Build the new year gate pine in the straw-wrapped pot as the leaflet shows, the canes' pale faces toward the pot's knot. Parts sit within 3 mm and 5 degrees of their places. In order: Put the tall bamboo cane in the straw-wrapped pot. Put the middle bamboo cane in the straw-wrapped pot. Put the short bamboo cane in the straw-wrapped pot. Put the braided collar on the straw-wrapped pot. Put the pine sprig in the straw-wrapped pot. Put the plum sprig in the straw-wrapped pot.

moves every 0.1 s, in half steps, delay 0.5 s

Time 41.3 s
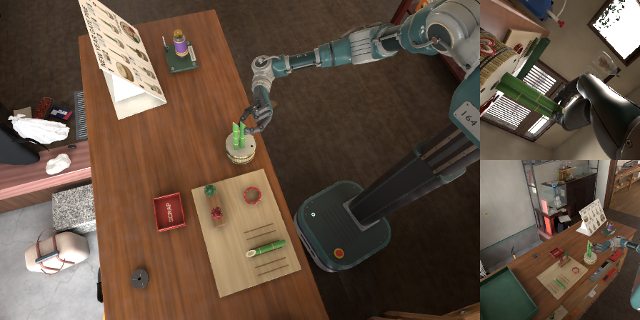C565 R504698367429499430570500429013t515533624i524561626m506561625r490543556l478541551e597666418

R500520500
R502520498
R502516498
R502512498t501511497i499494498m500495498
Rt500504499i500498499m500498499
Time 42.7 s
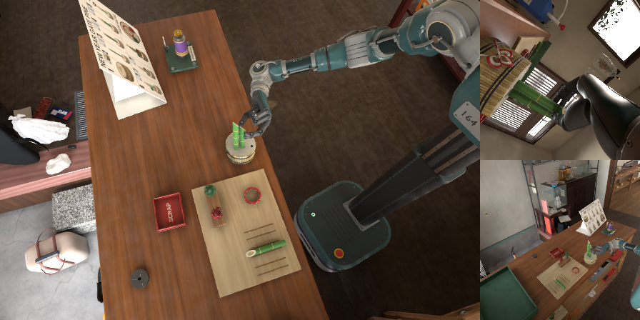C565 R504703367430499429571500430017t515531624i524562626m506563625r490543556l478541551e594667415

Rt500499500l500500502
Rr500500502l500500502
Rr500500502
Rr500500502
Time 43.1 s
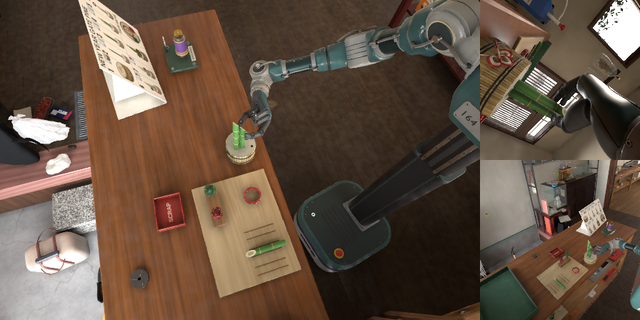C565 R504703367430499429571500430024t515528624i524567626m506566625r490542557l478541552e594667415

R504498499r500500502l501500502
R509498505
R514500512
R524500522
R532500525502500498500t500497500i500503500m500503500
R542498511506502487500t500496500m500504500
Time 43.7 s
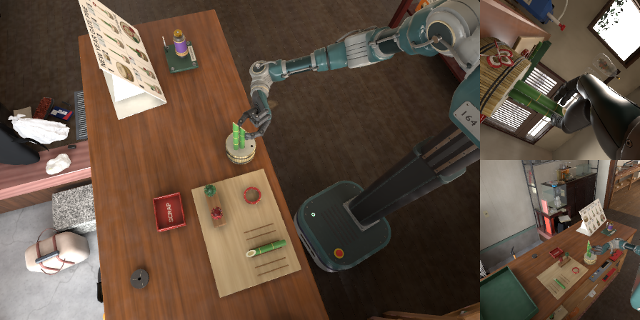C565 R504703367430499429571500430025t515527624i524567626m506567625r490540565l478540558e594667415

R547498490512504474500e551482526
R544502471517504469500e546480523
R535508454519504469500
R523510442519506469500
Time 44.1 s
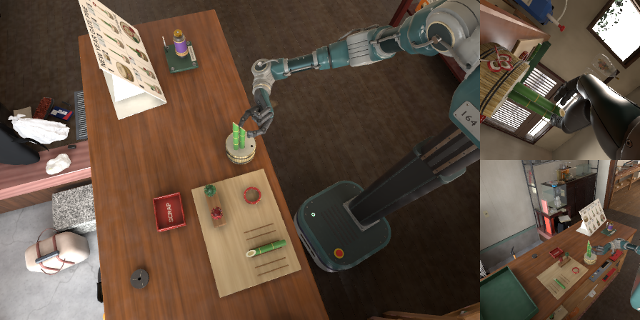C565 R507704371430500429571500430025t515527624i524567626m506567625r490540566l479540559e597665418

R515510433517506467500
R510508423517506467500
R505508416519506469500
R500506413519506469500
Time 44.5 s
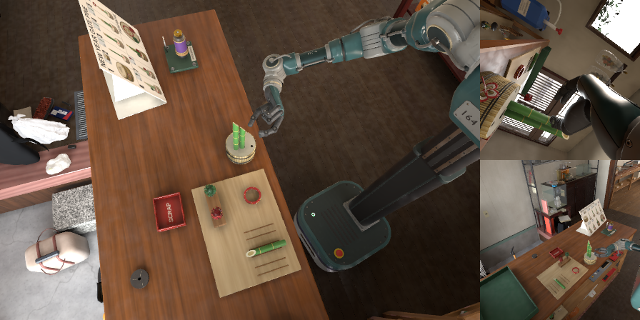C565 R516705368430520432569494428032t514523624i524570626m506570625r490540566l479540559e607661423

R498506411519506469500
R495506408519506469500e414488496
R495506408519506469500e408494483
R493508408519506469500e406498471
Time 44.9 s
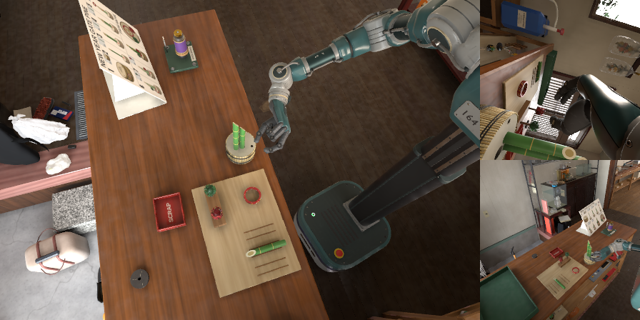C565 R519708353435545439563488423032t514523624i524570626m506571625r490540566l479540559e604657427

R494510412519506469500e410506456
R492510414519506469500e422516442
R492512416521506468500e434526428
R493512420521506470500
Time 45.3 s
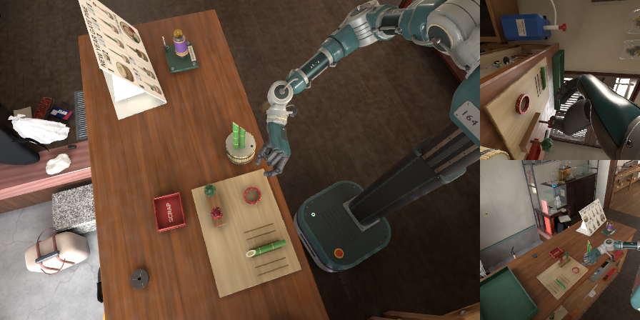C565 R519711335445567451556486418032t514523624i524570626m506571625r490540566l479540559e586655426

R494514424521508470500
R494518426519508469500
R494520428519508469500
R493522432520506470500
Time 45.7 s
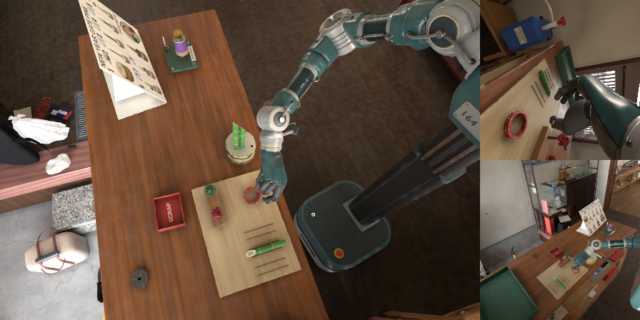C565 R518714319459583462549486414032t514523624i524570626m506571625r490540566l479540559e573656418

R491524435521506470500
R492524437521508470500
R490524441520508470500
R492520451516506475500
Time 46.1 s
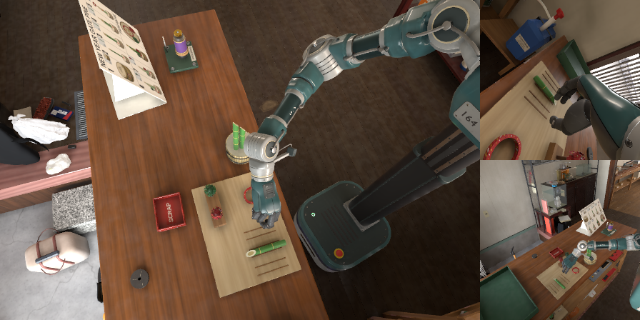C565 R516718303477595478541489410032t514523624i524570626m506571625r490540566l479540559e561662400

R494516461513504482500
R498512478509502491500
R501508494
hold
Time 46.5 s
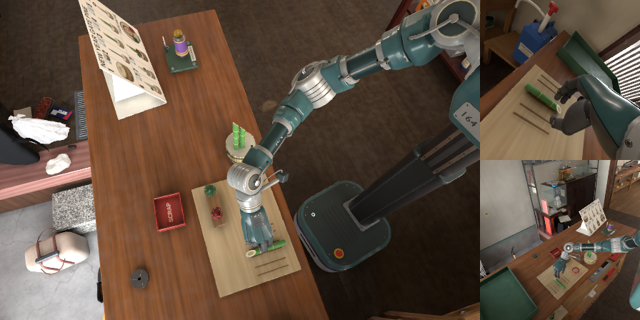C565 R514724288502600496534496406032t514523624i524570626m506571625r490540566l479540559e551663372

hold
hold
hold
R504516499
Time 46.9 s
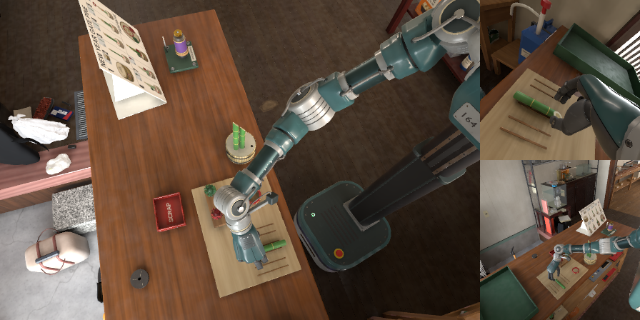C565 R513728281514599505531500405032t514523624i524570626m506571625r490540566l479540559e548661361

R506532501
R506536501
R504528499t501502500i500497500m500498500
R502518500i500498500m500499500
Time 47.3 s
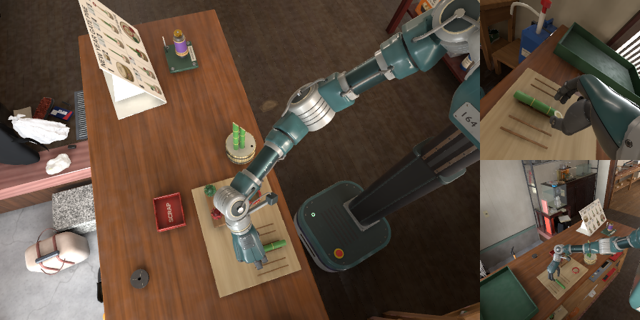C565 R513728282514599504531500405032t514523624i524570626m506571625r490540566l479540559e548661361

R502510498t501507499i500496499m500497499r500500499l500500499
Rt500500501i500499500m501500500r500500501l500499500
Rt500504499i500496499m500498499r500500499
Rt500507498i499495499m500496499r500500497l500500497
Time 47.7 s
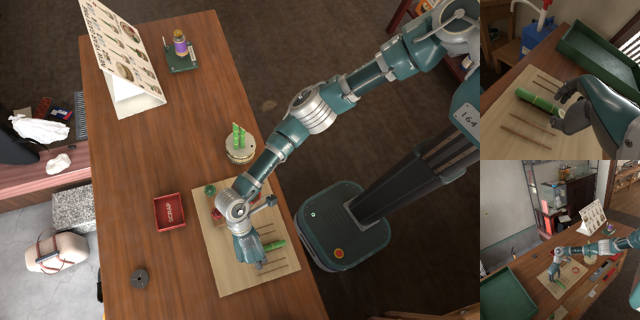C565 R514733282514599504531500405032t514523624i524570626m506571625r490540566l479540559e549662359

Rt501513496i499492498m499493498r500500497l501500497
Rt501511497r500500497l501501497
Rt500493502i501503501m500499502r500500503l500500503
Rt500496502i500501501m500502502r500500503l500500503
